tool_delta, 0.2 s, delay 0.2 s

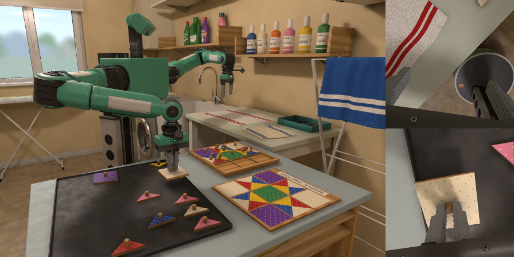R -75 374 852, -1 100 0, -87 0 -49, 11. L 211 217 1611, 0 100 0, -50 0 -87, 110. Base. Camera 439, 0 26 96, 100 1 0

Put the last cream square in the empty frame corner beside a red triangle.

R502421478500500500489 L501500500500500500500 B500500500
